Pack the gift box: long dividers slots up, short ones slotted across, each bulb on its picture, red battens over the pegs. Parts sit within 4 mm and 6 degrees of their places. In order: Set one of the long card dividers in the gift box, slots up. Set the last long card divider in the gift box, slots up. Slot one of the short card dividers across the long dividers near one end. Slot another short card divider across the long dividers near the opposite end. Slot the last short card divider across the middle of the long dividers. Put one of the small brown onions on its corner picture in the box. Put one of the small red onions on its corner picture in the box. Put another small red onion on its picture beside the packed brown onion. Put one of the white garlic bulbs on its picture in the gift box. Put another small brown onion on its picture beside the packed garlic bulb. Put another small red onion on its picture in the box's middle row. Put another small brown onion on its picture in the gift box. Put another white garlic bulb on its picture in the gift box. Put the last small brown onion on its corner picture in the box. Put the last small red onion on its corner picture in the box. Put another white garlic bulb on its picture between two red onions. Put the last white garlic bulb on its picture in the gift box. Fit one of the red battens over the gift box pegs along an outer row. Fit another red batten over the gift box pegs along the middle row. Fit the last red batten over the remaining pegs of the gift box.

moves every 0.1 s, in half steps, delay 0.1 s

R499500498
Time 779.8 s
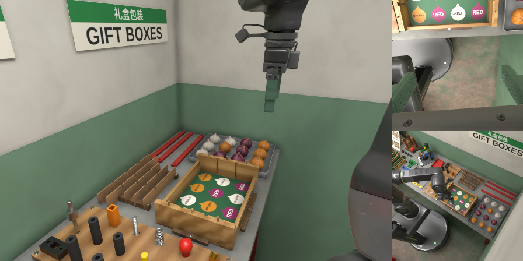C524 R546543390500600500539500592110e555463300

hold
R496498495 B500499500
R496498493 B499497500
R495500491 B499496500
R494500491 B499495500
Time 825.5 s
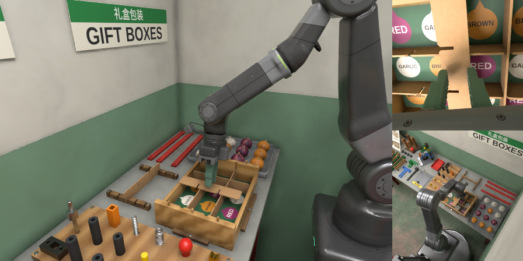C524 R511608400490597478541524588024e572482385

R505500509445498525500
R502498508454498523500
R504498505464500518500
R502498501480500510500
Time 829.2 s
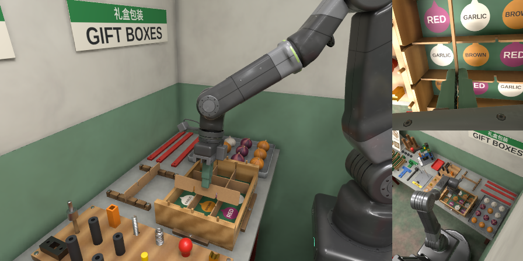C524 R506601385494599486541515590002e576480376

R497504490515500496500
R501502498504500499500
hold
hold
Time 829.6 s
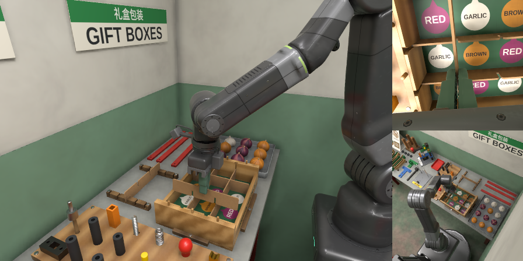C524 R505602382499600500542500591002e574481372

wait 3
R502500501
R502500501499500498500
hold
hold
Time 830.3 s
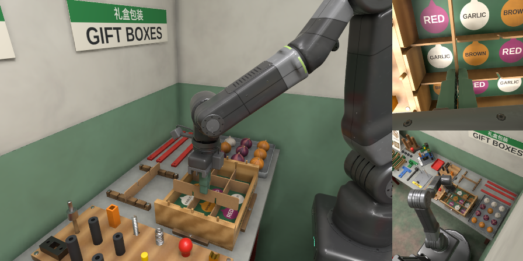C524 R505602382500600500542500591002e574481372

hold
R502504501
R502512501501500502500
R502530499
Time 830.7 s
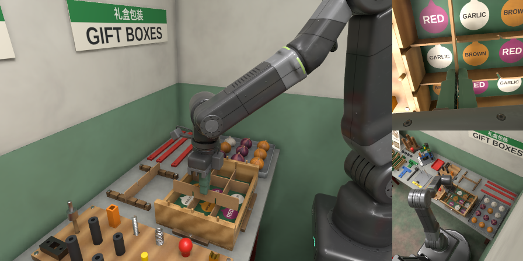C524 R505603383500600500542500591002e573482372

R502546499
R501550502
R501540502
R502522499
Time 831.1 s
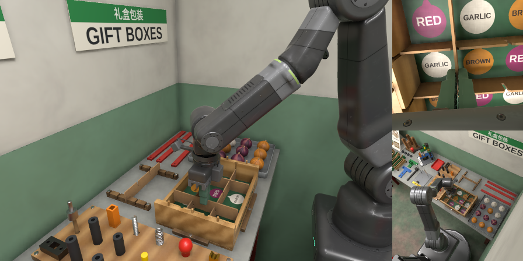C524 R505612383499600500542500591002e567484371

hold
hold
hold
R502498501500500500512
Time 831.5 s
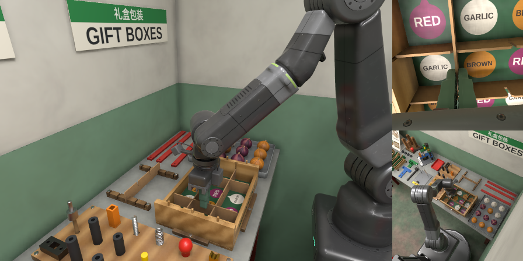C524 R505614383499600500542500591002e565485371

hold
hold
hold
R500490500
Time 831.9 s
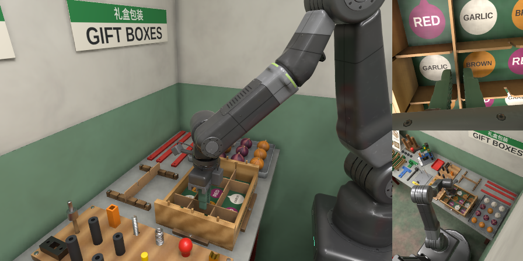C524 R506614383500600500542500591014e565485371

R499468502500502500500
R488450509500512500500
R467452523500532500500
R450464536500548500500
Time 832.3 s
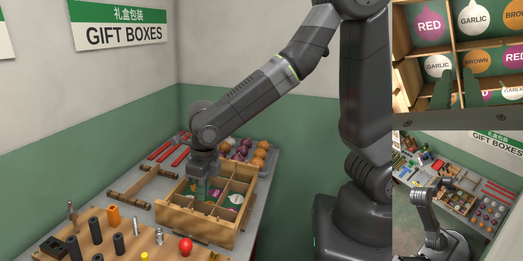C524 R503606384499600500549500587014e569484372

R437478544500558500500
R434484547500562500500
R433490549500564500500
R432494548500564500500
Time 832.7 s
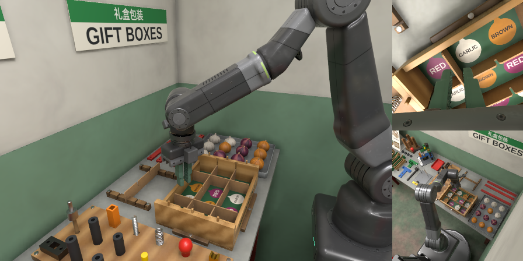C524 R489602394500600500582500557014e562487376

R434496547501562502500
R434498547501562502500
R434502547500564500500
R434506547500564500500
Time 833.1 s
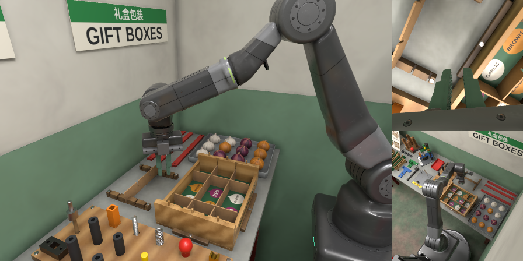C524 R474601405500600500599500512014e551494380

R434510547501562502500
R439514543501558502500
R452522536500546500500
R467522523501532502500
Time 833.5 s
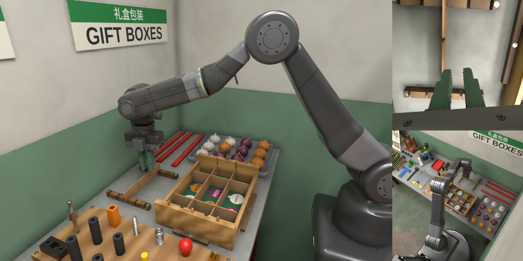C524 R460605415500600500594500467014e539504386

R486512510
hold
R502496499500500500500
hold
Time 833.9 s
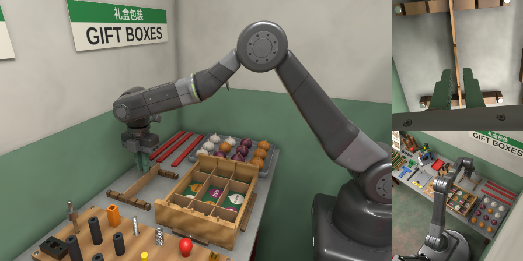C524 R457607417500600500591500458014e535509388

hold
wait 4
R502514499
R502532499
R500538500
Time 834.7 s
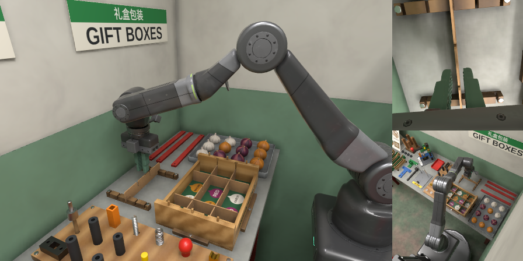C524 R456608417500600500591500458014e535509388

R500534500
R502518501
R504504501
hold
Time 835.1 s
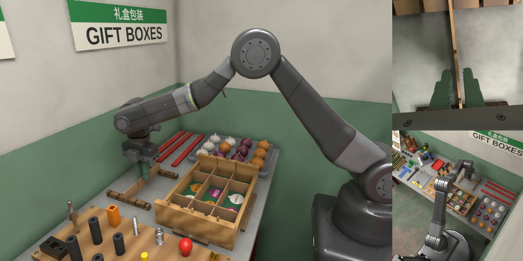C524 R456615417500600500591500458014e532512388

R502498499500500500486
hold
hold
hold
hold
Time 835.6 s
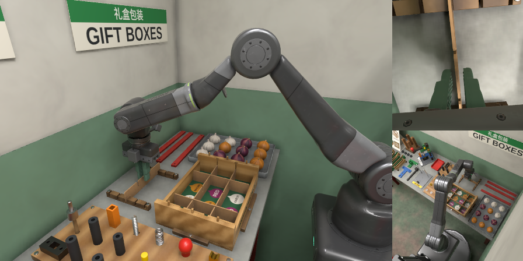C524 R456615417500600500591500458011e532512388

hold
hold
hold
R504472499501500502505
R508448498499494504500
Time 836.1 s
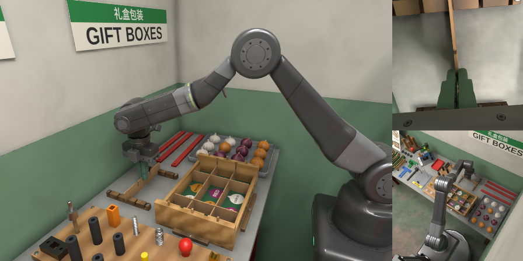C524 R456615417500600500591500458002e532512388

R527444493497478511500
R548458487493462519500
R561468481492452523500
R567476480490446525500
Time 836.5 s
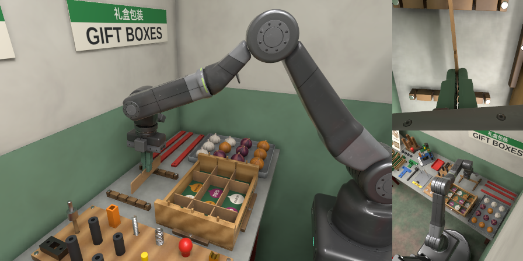C524 R462605415492600497596507473002e542502387

R568482477490444525500
R568486477490442525500
R570490477488442526500
R572492476488444526500
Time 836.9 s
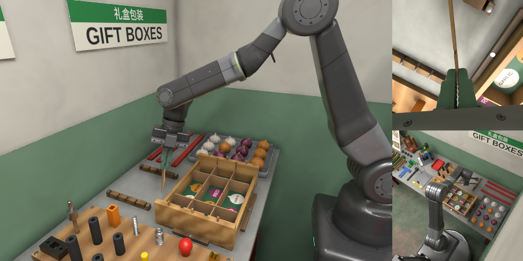C524 R476601410476596483596526513002e558490388

R572494476491444527500
R572496474491442527500
R574498474490442525500
R574502476490442525500
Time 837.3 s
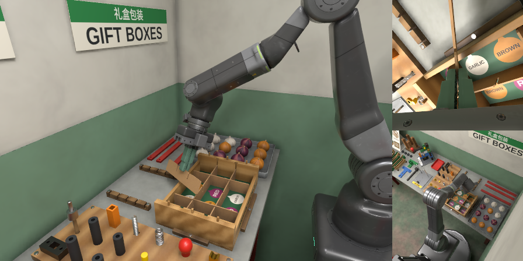C524 R492600404468588464575547547002e569484391

R571506479490444525500
R565514480490450524500
R546522485494466514500
R523526492498482507522
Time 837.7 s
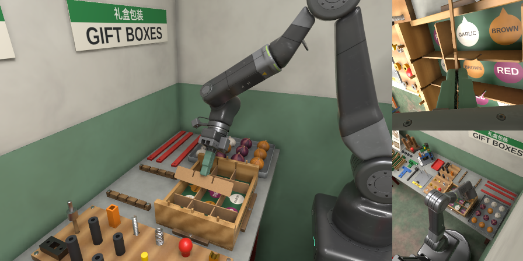C524 R507602400471578445540562567002e573484395

R507516496
hold
hold
hold
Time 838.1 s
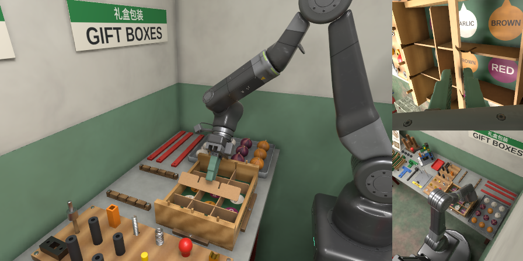C524 R510605399473576442532564569024e570485397

hold
hold
hold
R503518503
R506532509
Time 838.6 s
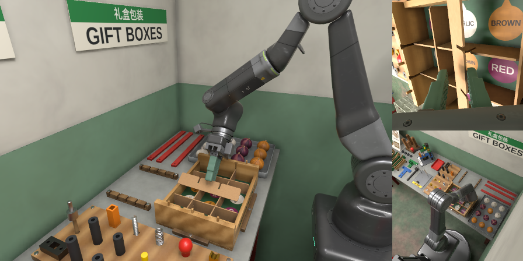C524 R510605399473577442533564569024e570485397

R508524512
R508508514502500499500
R507494511513500494500
R503488503526500489500
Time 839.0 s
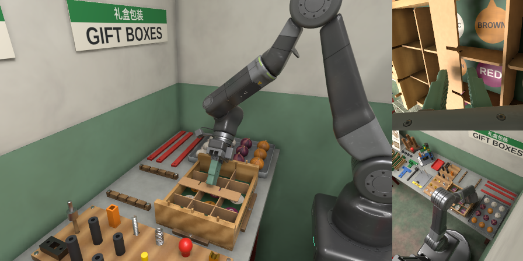C524 R511610401473577442533564570024e567487400

R500490494542500480500
R499494488553500475500
R496496486557500474500
R495496489557500474500
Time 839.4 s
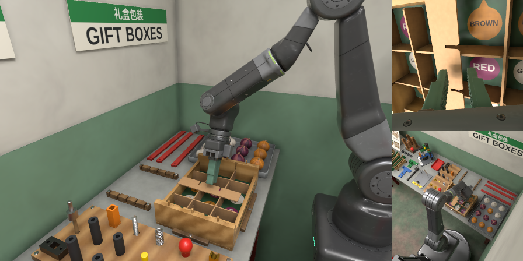C524 R511609401485593467540536584024e572483388

R495498489557500474500
R495500489557500474500
R495500491558500476500
R495500491560500475500
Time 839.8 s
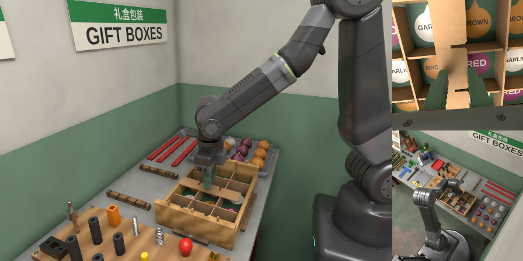C524 R510608398506599510542489590024e569484376

R495500491560500475500
R495502491556500477500
R498500492546502479500
R498500492535502484500
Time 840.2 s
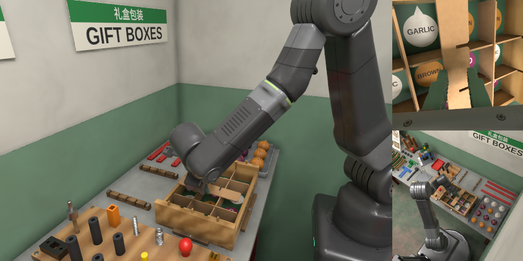C524 R509608396523583551535444575024e556491363

R499500498520500490500
R502500501
hold
hold
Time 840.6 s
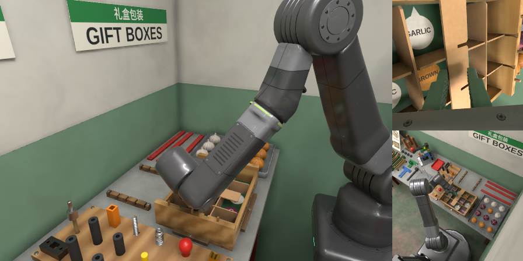C524 R508608395530570564530429564024e549497358

hold
hold
R502500501
R503500503
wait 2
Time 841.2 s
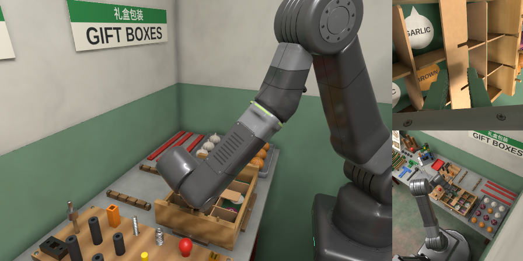C524 R508609395530571564530429564024e549497358

hold
R502502499500502500500
R501508502500506500500
R504512507
R508512514
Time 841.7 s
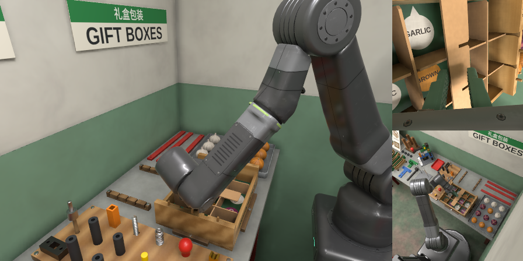C524 R508610395531571564531429563024e548498358

R508498514
R507482511
R506474507
R505474505
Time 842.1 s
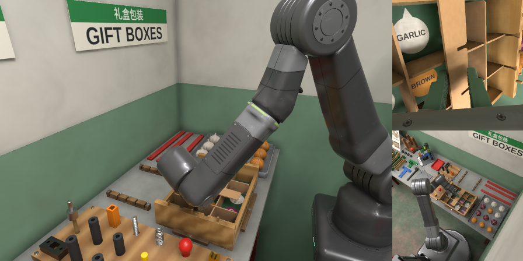C524 R509609398532571563532429563024e548497360

R503484503
R502494501
hold
R502498501500500500476
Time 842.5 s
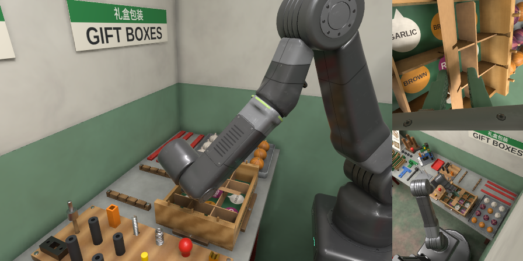C524 R510606398531571563532429563024e551495361

hold
hold
hold
R502500499
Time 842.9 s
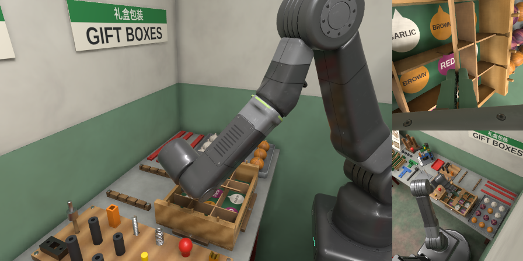C524 R510606398532571563532429563002e551495361

hold
hold
R502488499496500501505
R502478499489500505500
R507480502476500513500
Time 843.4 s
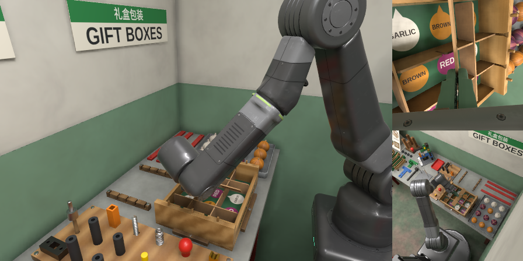C524 R509604398531572562532431565002e552495361

R509490504462498519500
R509496502452498523500
R510496499449498524500
R508496498449498524500
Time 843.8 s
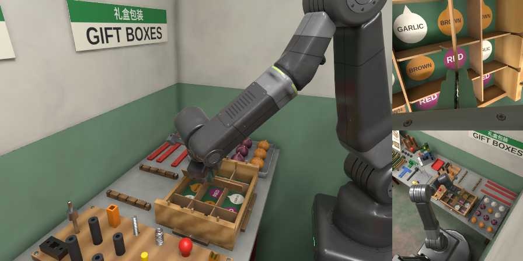C524 R511603398518591538540458582002e564486368

R508496500451498524500
R506496500458500520500
R506498498469500515500
R504500499483498507500
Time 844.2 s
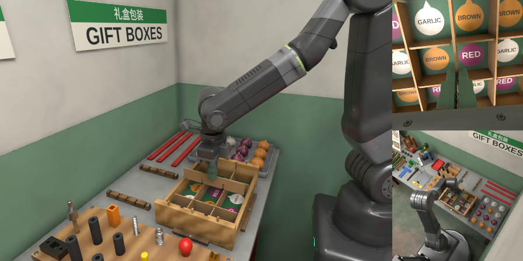C524 R512602398502600504543495590002e575481376

R502498499
R502498499500500500500
hold
R502500499
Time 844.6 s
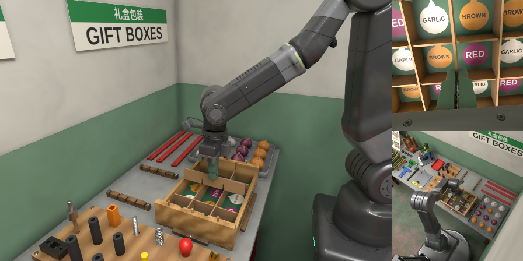C524 R512602398500600500542500591002e577480378

R502504499
R502512499
R502530499
R500548500
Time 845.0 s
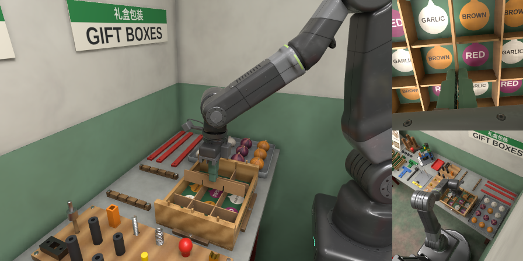C524 R512604398500600500542500591002e576480378

R500550500
R502540499
R502520499
R502506499
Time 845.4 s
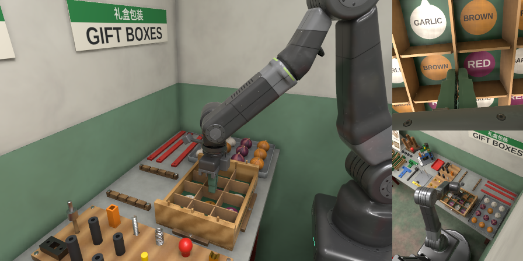C524 R512614398500600500542500591003e568484378

hold
hold
R502500499
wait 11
R502498499500500500512
hold
hold
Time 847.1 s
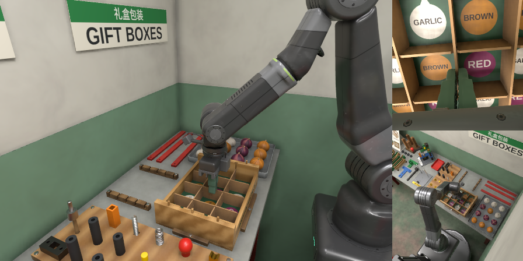C524 R512614398500600500542500591002e568484378

hold
R503496503500500500540
R516476514502508501540
R533454530505516505527
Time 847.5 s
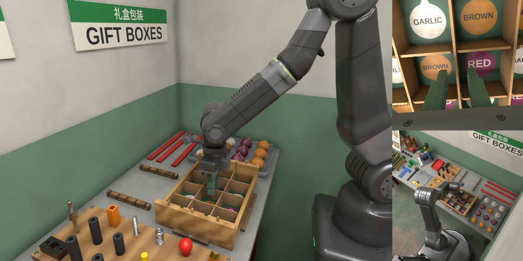C524 R513613398500600500542500591035e568484378

R558444553508526506500
R579446570510534508500
R590454579510538508500
R593464582513540509500
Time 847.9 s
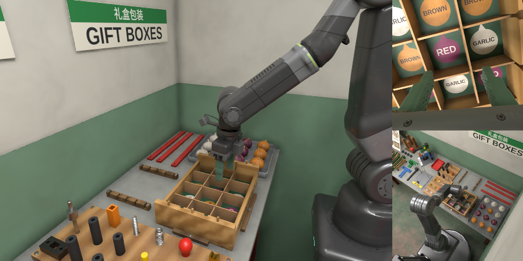C524 R524603409496600506559497581062e585478380

R593478584513542509500
R593490584512542507500
R589508582512540507500
R580528572512536507500
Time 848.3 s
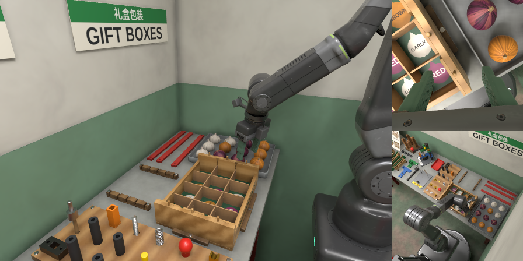C524 R545597427493599516581496559062e602474380

R555544549509524504500
R530552527504512501500
R511536511502506499500
R503514503
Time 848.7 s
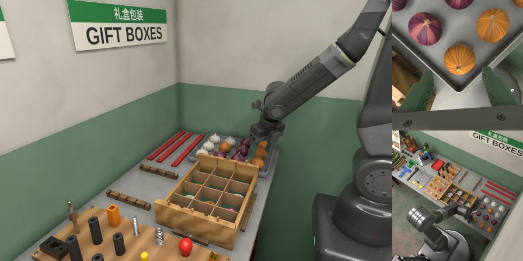C524 R557606438493597522591497542062e598475385

hold
hold
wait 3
R499500498
hold
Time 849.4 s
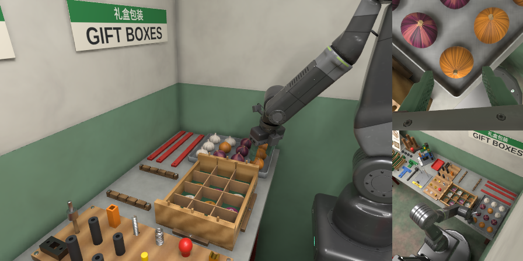C524 R558608439494597523591496541062e597475386

hold
hold
R497518505
R496536507
R496540509
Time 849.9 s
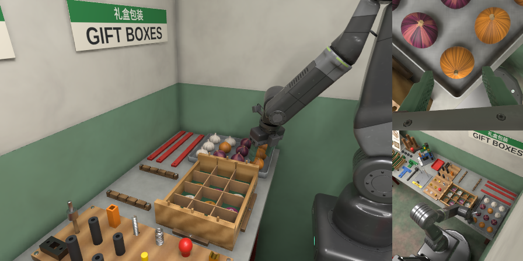C524 R557609439494597523591496541062e595476387

R498534507
R499520504
hold
hold
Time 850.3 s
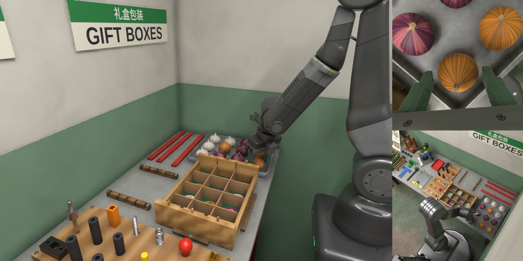C524 R557616441494597523591496541062e586479393

R500498500501498502495
hold
R501500498500500500500
hold
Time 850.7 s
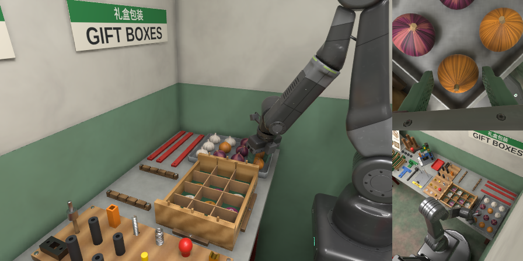C524 R557616441493597523591497542062e587479393

hold
R500500500500500500495
hold
R500498500500500500495
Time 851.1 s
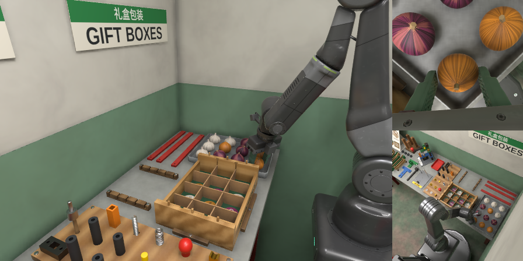C524 R557616440493597523591497541052e586479393

hold
R502500499500500500495
hold
hold
hold
